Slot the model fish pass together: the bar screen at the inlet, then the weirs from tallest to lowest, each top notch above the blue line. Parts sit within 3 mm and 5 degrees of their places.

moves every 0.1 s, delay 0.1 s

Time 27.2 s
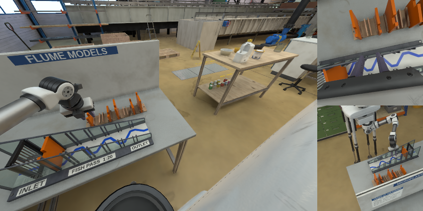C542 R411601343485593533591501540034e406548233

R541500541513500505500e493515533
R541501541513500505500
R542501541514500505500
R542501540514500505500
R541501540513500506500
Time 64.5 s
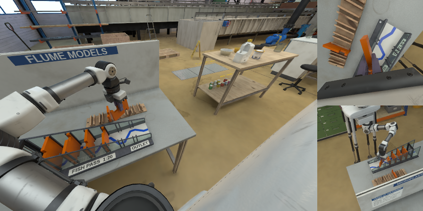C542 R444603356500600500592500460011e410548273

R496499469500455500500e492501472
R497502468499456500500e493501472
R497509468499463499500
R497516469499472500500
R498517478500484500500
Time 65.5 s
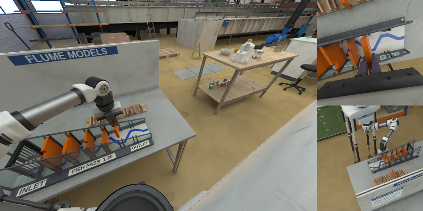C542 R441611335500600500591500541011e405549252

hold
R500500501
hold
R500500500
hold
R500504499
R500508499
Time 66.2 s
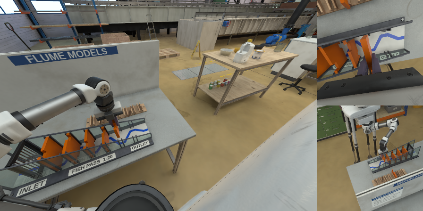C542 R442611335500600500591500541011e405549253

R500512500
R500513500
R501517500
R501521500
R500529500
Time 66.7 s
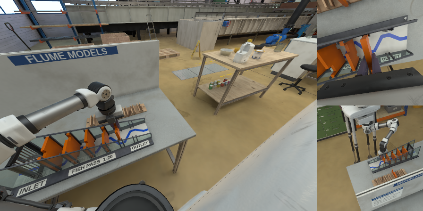C542 R442617335500600500591500541011e404552253

R500535500
R500533500
R500525500
R500515500
R500508500
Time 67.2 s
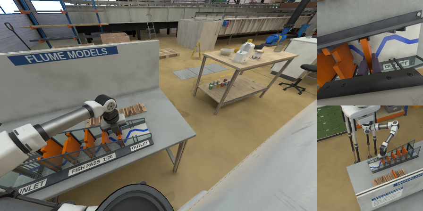C542 R442632335500600500591500541011e403558255

R500504500
hold
R500502500
hold
R500500500500500500500
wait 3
R500500500500500500523
hold
hold
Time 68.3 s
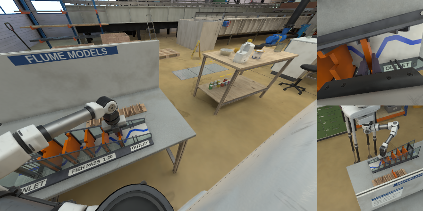C542 R442634335500600500591501540011e403559256

hold
hold
hold
hold
R500496500
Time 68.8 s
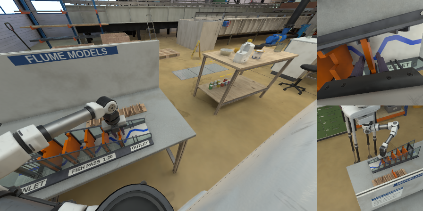C542 R442634335499600500591501540034e403559256

R500491500
R500479500
R499468501
R492465510
R484470522
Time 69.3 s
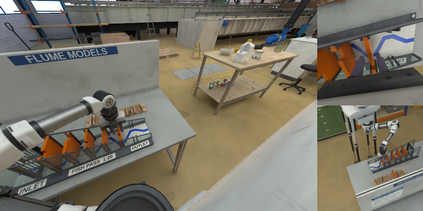C542 R441624335499600500591501540034e404555255

R477480534
R472488540
R470496542
R470500542
R470503542
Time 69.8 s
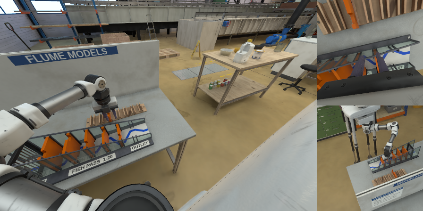C542 R428616353500600499591500540034e406553265

R469505542501500501500
R470508542
R471511540
R475514535
R479516528
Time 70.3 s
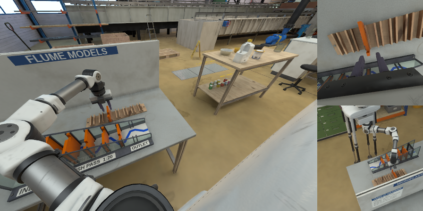C542 R413619374500600500591500540034e411559282

R487515518
R493511509
R498507503
R499504501
hold
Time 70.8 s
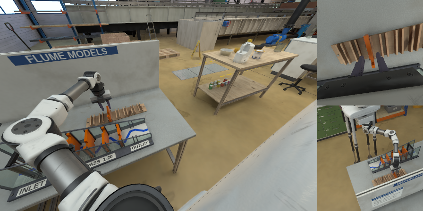C542 R409625381499600500591500540034e414564291

hold
hold
R500507500
R500515501500500500486
R499525500
R499529500501499499500
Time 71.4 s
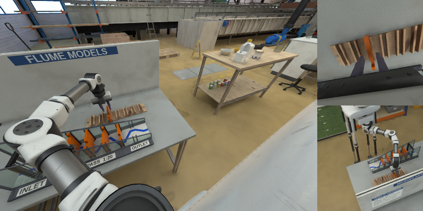C542 R408628381499600500591500540034e414566291

R500526500
R500517500500500500500
R500508500
R500503500
hold
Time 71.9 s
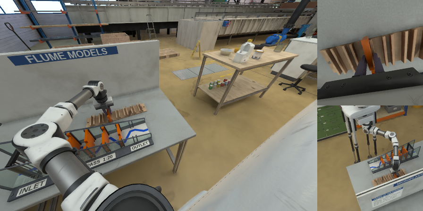C542 R408639381500600501591500541020e413571291

R500500500500500500480
hold
hold
hold
hold
hold
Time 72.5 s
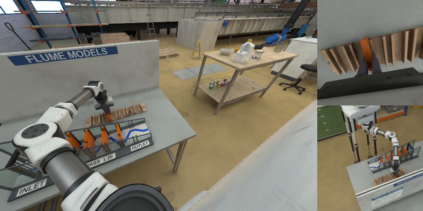C542 R408639381500600501591500541011e413571291

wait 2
R500492500
R501483499500501500500
R504471497500505500500
R508464494500512500500
R514465490500525500500
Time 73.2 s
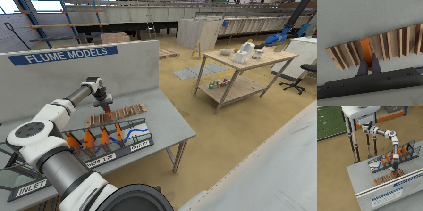C542 R409631380500600501593500536011e413568290

R518471486500537500500
R521477484500544500500
R521482484500545500500
R521485484500545500500
R522487483500545500500
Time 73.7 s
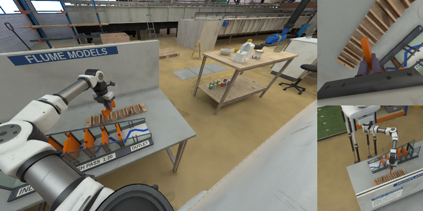C542 R419618373500600501595501470011e411561283

R522488483499545500500
R523489483499545500500
R523490483499544500500
R523492482500544500500
R524493482500545500500
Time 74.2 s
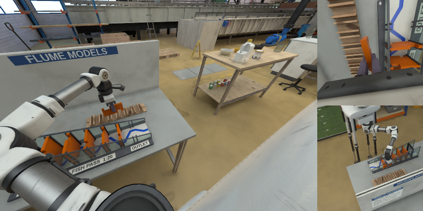C542 R431612364500600500545500411011e409559277

R524494481500545500500
R524495482499545500500
R523496482499545500500
R524497482499545500500
R524499481500544500500e497510497
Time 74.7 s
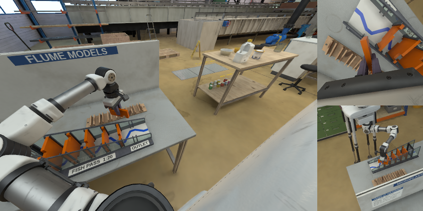C542 R443610355500600499467499406011e407560273

R525501481500544500500
R525505481500543500500
R526512480499537500500
R525517481499529500500
R517517487500516499500
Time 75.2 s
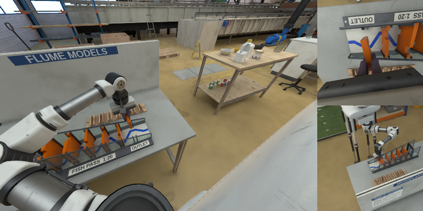C542 R456613345499600499413499451011e405565272

R508513494500506499500
R502508499
R500504500
R500502500
hold
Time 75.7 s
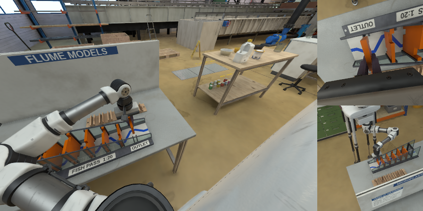C542 R459618343500600499409499459011e405569272

hold
hold
R500503499
R501507498
R501510499
R500512500
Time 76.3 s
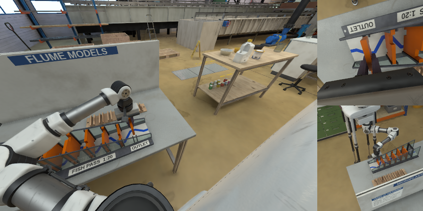C542 R459620342500600499409499459011e405570272

R500514500
R500516500
R500523500
R500529500
R500528500
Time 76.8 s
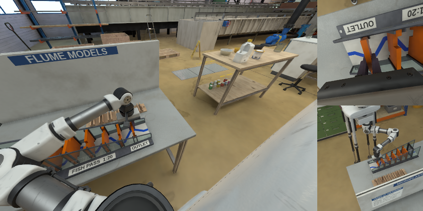C542 R459630342500600499409499459011e404574272

R500522499
R500514499
R500508500
R500504500
hold
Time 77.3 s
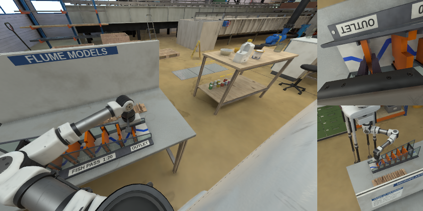C542 R459638342500600499409499459011e404578272

hold
R500500500
hold
hold
hold
R500500500500500500523
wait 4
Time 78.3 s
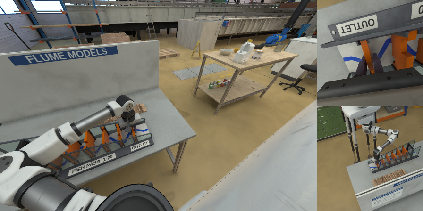C542 R459638342500600499409499459025e404578272

hold
R500498500
R500492500
R500482499
R501467497
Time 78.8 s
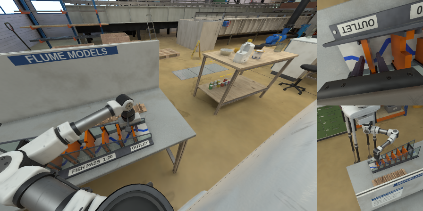C542 R459636342500600499409499459034e404578272

R502455494500500500540
R505449490500500500540
R507451485500500500540
R508459481500500500540
R508470481500500500530
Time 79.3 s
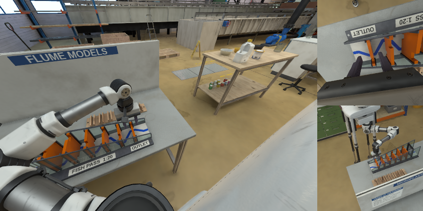C542 R461613337500600499409499459054e404567269

R507482485
R504490490
hold
hold
R500500500
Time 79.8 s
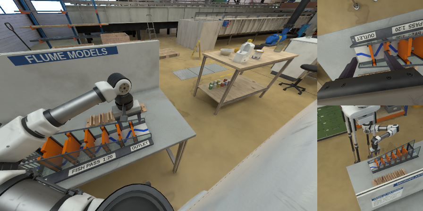C542 R464606332500600499409499459077e404562266

hold
hold
hold
hold
hold
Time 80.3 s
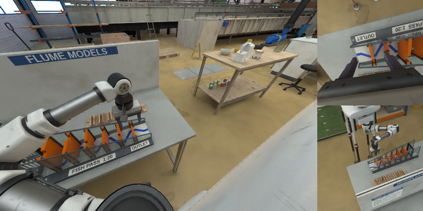C542 R464606331500600499409499459077e404562266

hold
hold
hold
hold
hold
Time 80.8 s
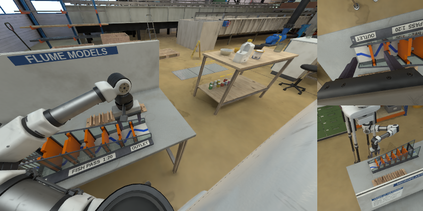C542 R464606331500600499409499459077e404562266

done
